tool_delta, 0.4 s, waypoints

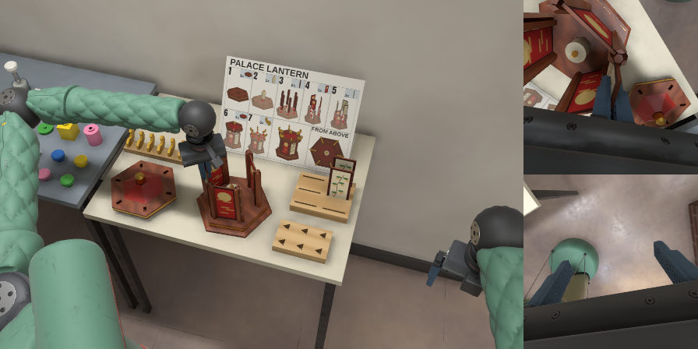R 363 896 435, 0 100 0, 87 0 -50, 110. L -168 1055 863, -1 100 1, -95 0 -31, 3. Base. Camera 1236, -1 78 63, 100 2 0

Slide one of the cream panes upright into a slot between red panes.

R500499499500500500500 L501500543500501500497 B500500500
